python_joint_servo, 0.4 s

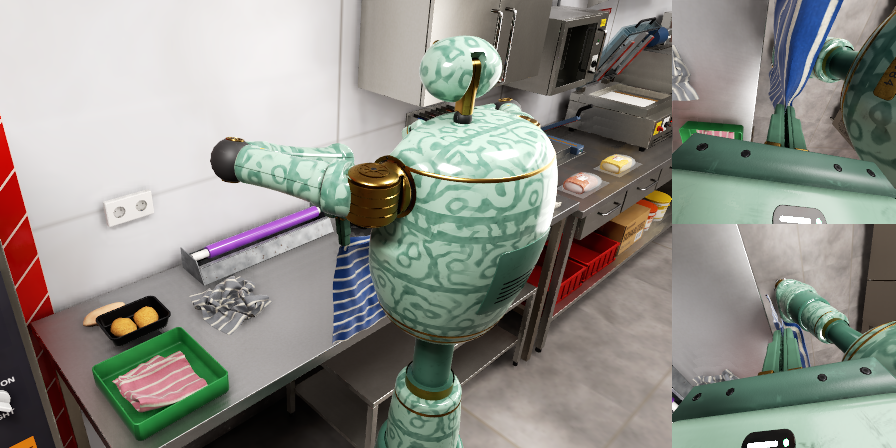R joints 81 58 -94 134 120 -106 19, 266 -219 379, -17 -1 -99, -99 -2 17, 2. L joints 93 28 -106 126 119 -89 34, 263 78 381, -16 -1 -99, -99 -2 16, 2. Torso joints 719. Base. Camera -638 923 1105, 65 -59 -48, -66 -75 3
right.servo_j([1.409, 1.009, -1.648, 2.341, 2.101, -1.842, 0.325])
right.gripper.move(0.002)
left.servo_j([1.620, 0.481, -1.851, 2.196, 2.074, -1.556, 0.591])
left.gripper.move(0.002)
torso.move(0.719)
base.move(0.000, 0.000, 0.000)

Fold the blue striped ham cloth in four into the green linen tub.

right.servo_j([1.407, 1.025, -1.646, 2.339, 2.102, -1.844, 0.308])
right.gripper.move(0.000)
left.servo_j([1.622, 0.496, -1.853, 2.202, 2.075, -1.558, 0.583])
left.gripper.move(0.000)
